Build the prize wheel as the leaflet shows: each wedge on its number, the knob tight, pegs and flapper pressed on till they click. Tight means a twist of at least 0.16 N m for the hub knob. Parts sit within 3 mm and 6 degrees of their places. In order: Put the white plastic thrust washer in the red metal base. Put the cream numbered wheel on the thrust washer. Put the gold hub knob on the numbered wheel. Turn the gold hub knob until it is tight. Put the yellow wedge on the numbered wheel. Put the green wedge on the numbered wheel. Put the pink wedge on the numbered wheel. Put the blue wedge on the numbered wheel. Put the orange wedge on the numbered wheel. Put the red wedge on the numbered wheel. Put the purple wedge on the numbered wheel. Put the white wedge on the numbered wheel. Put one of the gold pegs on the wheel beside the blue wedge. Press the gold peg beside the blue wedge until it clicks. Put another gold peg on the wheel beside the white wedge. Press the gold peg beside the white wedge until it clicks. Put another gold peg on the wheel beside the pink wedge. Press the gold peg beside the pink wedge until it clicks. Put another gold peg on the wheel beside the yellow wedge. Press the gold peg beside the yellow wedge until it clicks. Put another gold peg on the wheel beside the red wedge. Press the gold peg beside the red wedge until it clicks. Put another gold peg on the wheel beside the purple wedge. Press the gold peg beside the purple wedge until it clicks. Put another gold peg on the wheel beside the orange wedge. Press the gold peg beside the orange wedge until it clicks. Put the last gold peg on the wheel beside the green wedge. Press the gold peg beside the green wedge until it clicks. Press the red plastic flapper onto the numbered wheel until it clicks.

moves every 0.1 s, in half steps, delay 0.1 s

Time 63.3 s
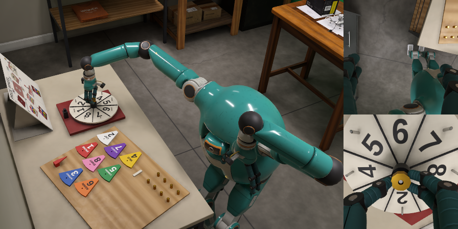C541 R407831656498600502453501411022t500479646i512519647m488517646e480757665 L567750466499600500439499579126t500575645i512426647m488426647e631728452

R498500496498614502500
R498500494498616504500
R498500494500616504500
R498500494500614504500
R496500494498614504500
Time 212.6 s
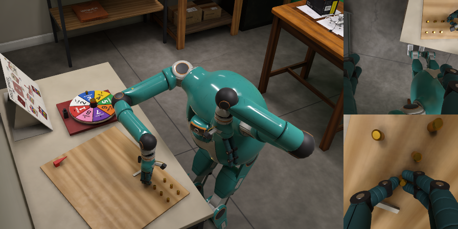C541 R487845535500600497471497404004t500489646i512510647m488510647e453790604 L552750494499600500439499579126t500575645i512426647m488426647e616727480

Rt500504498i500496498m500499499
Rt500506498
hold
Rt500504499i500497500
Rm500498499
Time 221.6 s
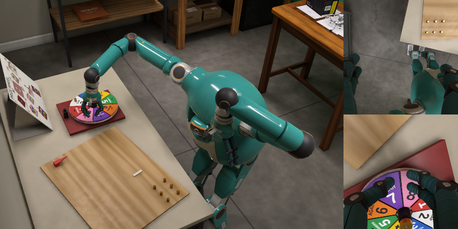C541 R416828619491600497401490487019t500482646i512517646m488517647e459761686 L552750494499600500439499579126t500575645i512426647m488426647e616727480

R581500403502464500500e467522456
R581502403502464498500e463534446
R579498403500466498500e462536438
R581502403502466498500e462534428
R581500403502466498500e463534414
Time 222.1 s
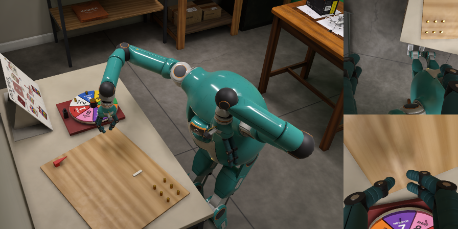C541 R438828593492600496411491455018t500482646i512517646m488517647e449769670 L552750494499600500439499579126t500575645i512426647m488426647e616728480

R581500401502466498500
R581502403502466498500
R581500401500466498500
R581500403502464498500
R583500403502464498500
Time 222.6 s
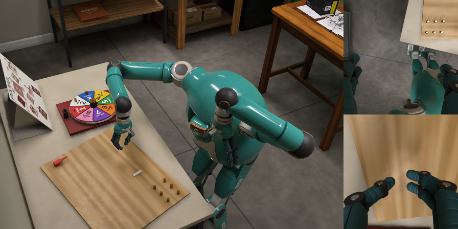C541 R458828570495600496427493432018t500482646i512517646m488517647e443776648 L552750494499600500439499579126t500575645i512426647m488426647e616728480

R581500403502466498500e507510379
R581502403502466498500e517506381
R581500403502466498500e527504382
R583500403500468498500
R581504405500470498500
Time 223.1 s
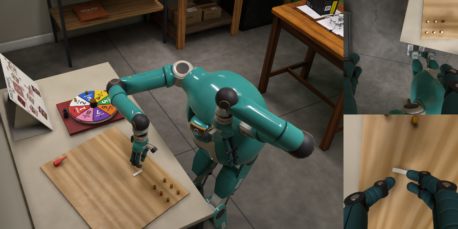C541 R480828544498600497453496412018t500482646i512517646m488517647e447779615 L552750494499600500439499579126t500575645i512426647m488426647e616727480

R570516418500476498500
R555526437500482498500
R532530462500486500500
R511528485500492500500
R502518498
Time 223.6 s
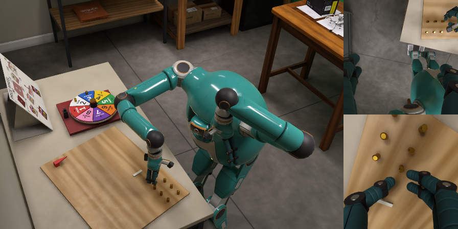C541 R494833527499600498470498405018t500482646i512517646m488517647e457782593 L552750494499600500439499579126t500575645i512426647m488426647e616728480

hold
hold
R500510500498500500500
R500522500
R500536502498498500500
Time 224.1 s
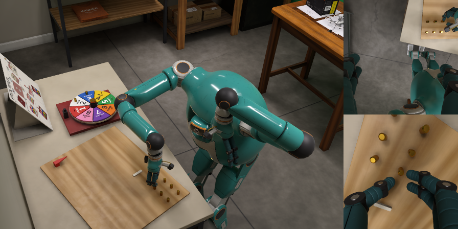C541 R494837527499600497470497405018t500482646i512517646m488517647e458785593 L552750494499600500439499579126t500575645i512426647m488426647e616728480

R500546502
R500540500
R500528500
hold
R500504500
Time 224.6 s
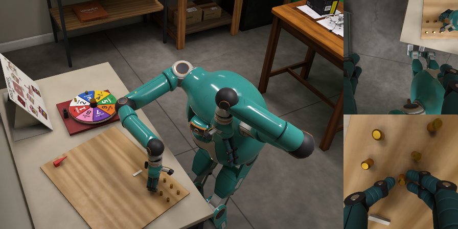C541 R494845527499600497471496404018t500482646i512517646m488517647e458789594 L552750494499600500439499579126t500575645i512426647m488426647e616728480

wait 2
Rt500506500i500496500m500495500
hold
Ri500496500
Rt500506500i500495500m500495500
Rt500505500i500495500m500495500
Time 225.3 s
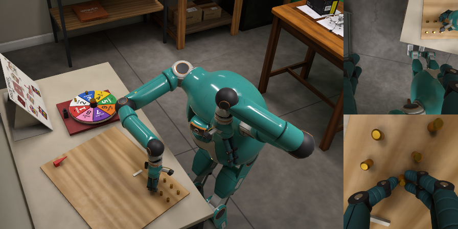C541 R494845527499600496471496404009t500487646i512514646m488513647e458789594 L552750494499600500439499579126t500575645i512426647m488426647e616728480

Rt500506500i500495500m500495500
Rt500501500i500500499m500495500
Rt500503498i500498499m500498499
Rt500506497i500496498m500497498
Rt500505497i500496499m500499498
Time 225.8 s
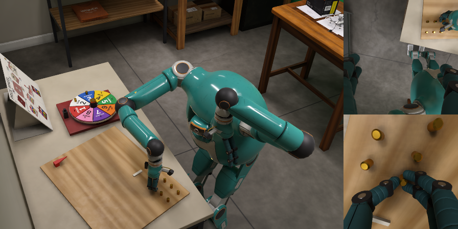C541 R494845527499600496471496404003t500490646i512512647m488509647e458789594 L552750494499600500439499579126t500575645i512426647m488426647e616728480

Rt500504498m500498499
hold
Rt500503499i500496499
hold
hold
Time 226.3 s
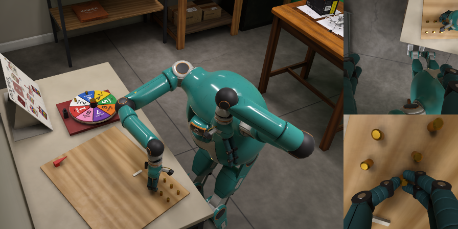C541 R494845527499600496471496404002t500492645i512511647m488509646e458789594 L552750494499600500439499579126t500575645i512426647m488426647e616728480

R500486500
R498470502
R490442509e488464509
R481424521e479454521
R457424548498500500500t500504498i500496498e463456550
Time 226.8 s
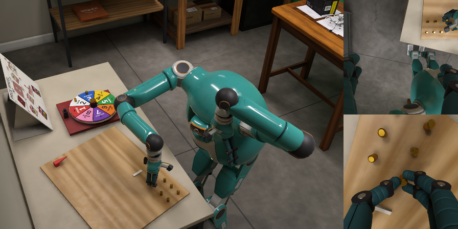C541 R493836528499600496471496404002t500491645i512511647m488509646e457786595 L552750494499600500439499579126t500575645i512426647m488426647e616728480

R432442576
R417464591t500505498i500495498m500497499
R413484595500500498500
R411496599
R411500599500500500500
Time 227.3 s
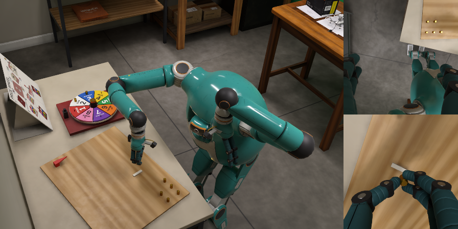C541 R471825553500600494471494404001t500492645i512511646m488508646e444778625 L552750494499600500439499579126t500575645i512426647m488426647e616728480

R411500599
R411500599498500500500e501478626
R411500597e511472622
R409500599
R411500599
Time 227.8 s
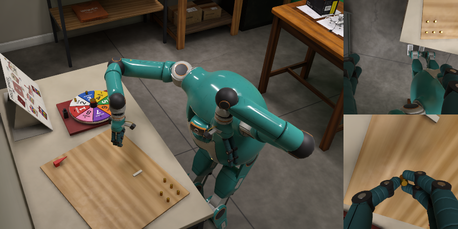C541 R447825579499600493471493405001t500492645i512511646m488508646e445773658 L552750494499600500439499579126t500575645i512426647m488426647e616728480

R411500597
R411500597498500502500
R411500599
R411500599
R413500597498500500500
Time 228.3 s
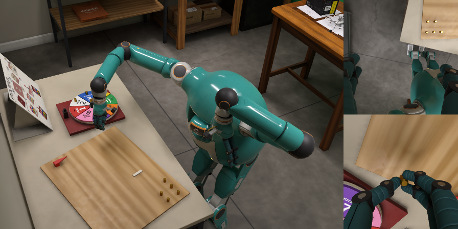C541 R423825606499600491471491405000t500492645i512511646m488508646e454765679 L552750494499600500439499579126t500575645i512426647m488426647e616728480

R411500597
R413500597
R423502586
R434502572500500500500e506494504
R457506548
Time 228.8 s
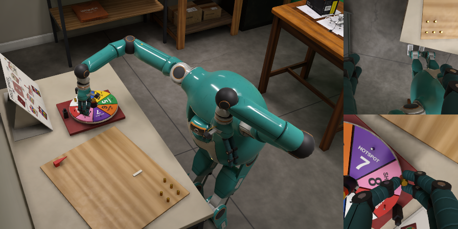C541 R403825628499599490471490405000t500492645i512511646m488508646e458763685 L552750494499600500439499579126t500575645i512426647m488426647e616728480

R475508527
R491508513
R496504504500500502500
R500500500
hold
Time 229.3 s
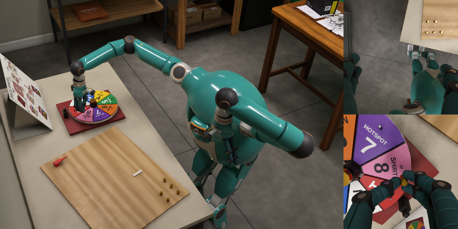C541 R398827633498599490471490405000t500492645i512511646m488508646e458763685 L552750494499600500439499579126t500575645i512426647m488426647e616728480

hold
hold
R504504498
R508508496
R510512495498498498500
R512516495
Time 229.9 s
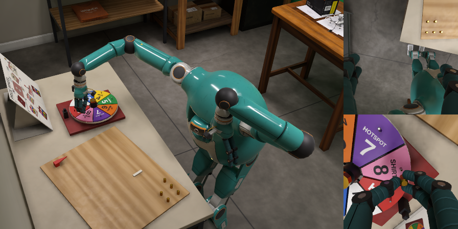C541 R399828632499599489472489405000t500492645i512511646m488508646e458763685 L552750494499600500439499579126t500575645i512426647m488426647e616728480

R508518498
R502520498
R500520498
R500520500
R500518500t500503499
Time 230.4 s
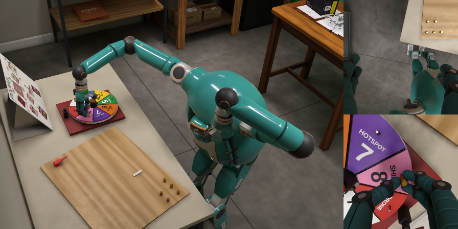C541 R400833632499599489472489405000t500492645i512511646m488508646e458764685 L552750494499600500439499579126t500575645i512426647m488426647e616728480

R500518500
R500516502
R500508500
hold
hold
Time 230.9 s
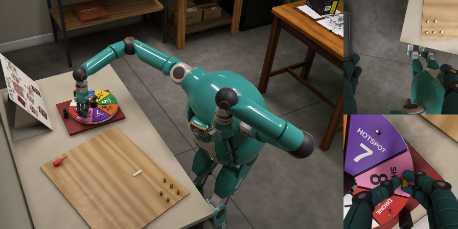C541 R400835632499599489472489405000t500492645i512511646m488507646e458765685 L552750494499600500439499579126t500575645i512426647m488426647e616728480

Ri500496499m500501500
Rt500501500i500499500m500501500
Rt500499500i500501500
Rt500498500i500502500m500502500
Rt500496500i500504500m500504500
Rt500496500i500505500m500505500
Rt500492500i500508500m500510501
Ri500505500
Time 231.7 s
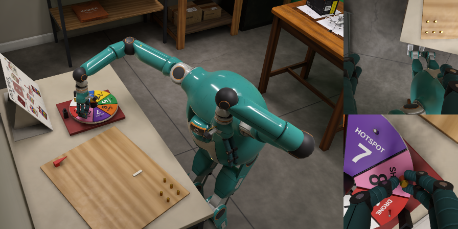C541 R400835632499599489472489405007t500488646i512514647m488510645e458765685 L552750494499600500439499579126t500575645i512426647m488426647e616728480

Ri500501500m500505501
hold
hold
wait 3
R500492500
R500482500
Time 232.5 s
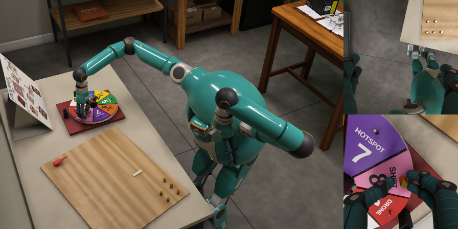C541 R400835632499599489472489405018t500482646i512517646m488517647e458765685 L552750494499600500439499579126t500575645i512426647m488426647e616728480

R500470500
R500464496
R495472482
R490490470
R493514474
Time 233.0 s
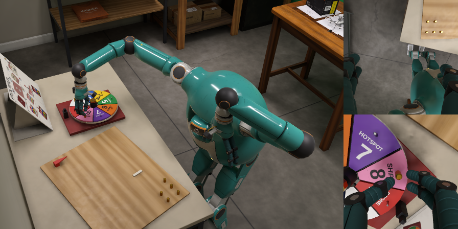C541 R400828629499599489472489405018t500482646i512517646m488517647e458763685 L552750494499600500439499579126t500575645i512426647m488426647e616728480

R495528486
R500530496
R500530496t500501500
R500528496
hold
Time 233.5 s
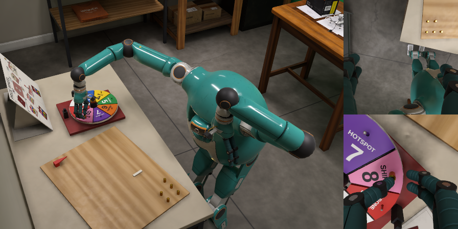C541 R399832627499599490472490405019t500481645i512517646m488517647e456766682 L553750494499600500439499579126t500575645i512426647m488426647e616728480

hold
R500506494
R504494492t500502501
R523482475498496500500t500502501
R548476455498490500500t500504500
R571482438498482502500t500502500
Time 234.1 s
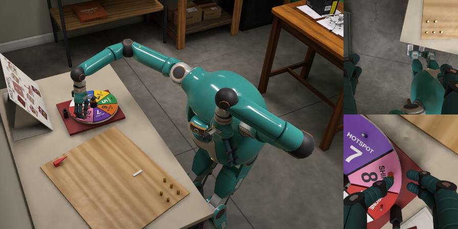C541 R401830625499599490473490404019t500481646i512517646m488517647e456766682 L552750494499600500439499579126t500575645i512426647m488426647e616728480

R586492425498472502500
R594500419498462500500t500499500e491500486
R593500417500454500500
R596500419500448502500
R596500419500446502500
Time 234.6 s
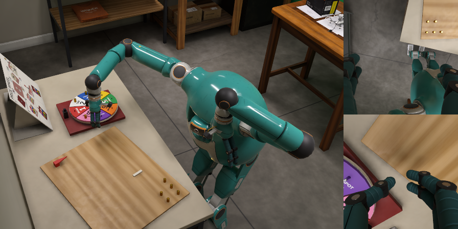C541 R423828606501599489501489401018t500482646i512517646m488517647e454765680 L552750494499600500439499579126t500575645i512426647m488426647e616728480

R594500419500446500500
R593500417500446500500
R593500417500448502500e470526422
R593502417500448502500
R595500417500448502500
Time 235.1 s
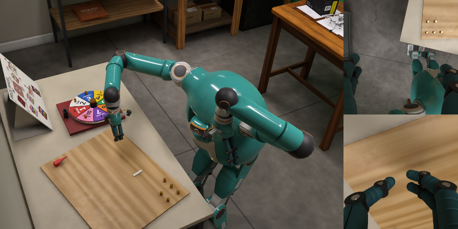C541 R452828581503600491554490416018t500482646i512517646m488517647e445774659 L552750494499600500439499579126t500575645i512426647m488426647e616728480

R596500419502446502500
R596500419502446502500
R593500417502448502500
R594500419502448502500
R596500419502448502500e523502373
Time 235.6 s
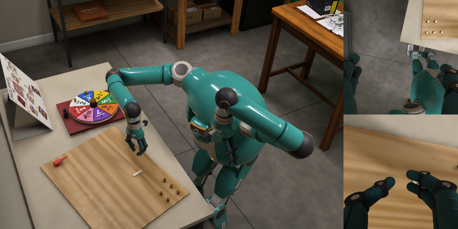C541 R475828562505600495585493448018t500482646i512517646m488517647e443780633 L552750494499600500439499579126t500575645i512426647m488426647e616728480

R596502419502448504500
R594504419500450504500
R582516429502456502500
R565526446502464502500
R536532470500476500500
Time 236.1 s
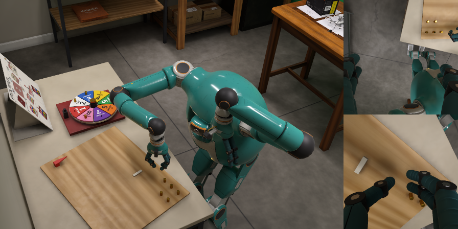C541 R501830539503600500600497495018t500482646i512517646m488517647e455782596 L552750494499600500439499579126t500575645i512426647m488426647e616728480

R515528487498484500500
R502518498
hold
hold
hold
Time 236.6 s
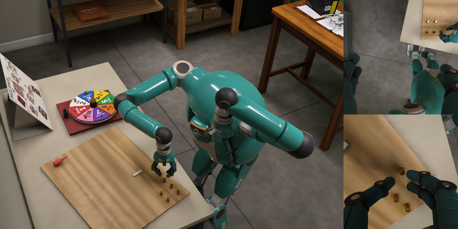C541 R505835536502600500600498505018t500482646i512517646m488517647e456784595 L552750494499600500439499579126t500575645i512426647m488426647e616728480

R500508500
R500520500
R500536500
R500546500502500498500
R502540500
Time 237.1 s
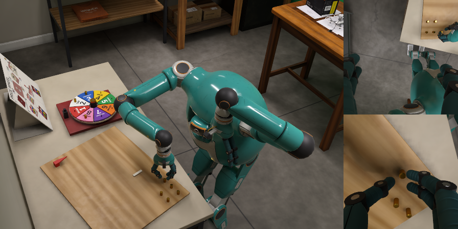C541 R505842536503600500600497505018t500482646i512517646m488517647e457788595 L552750494499600500439499579126t500575645i512426647m488426647e616728480

R502528500500500500500
R500512500
R500504500
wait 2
Rt500506499i500495500m500495500
hold
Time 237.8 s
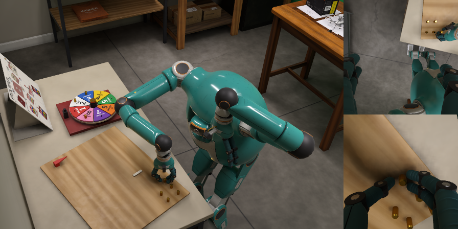C541 R505845536503600500600497505018t500482646i512517646m488517647e457790595 L552750494499600500439499579126t500575645i512426647m488426647e616728480

Rt500506500i500495500m500495500
Rt500505500i500495500m500495500
Rt500504500i500495500m500495500
Rt500505500i500495500m500495500
Rt500500499i500494500m500495500
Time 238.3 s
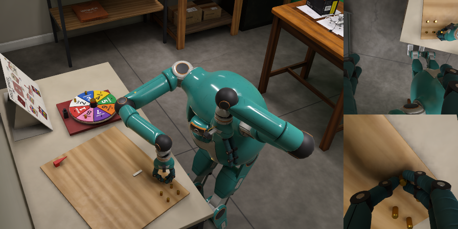C541 R505845536503600500600497505003t500490646i512510647m488510647e457790595 L552750494499600500439499579126t500575645i512426647m488426647e616728480

Ri500494500m500494500
Rt500504498i500497498m500498498
Rt500507498i500497498m500498498
hold
Rm500498499
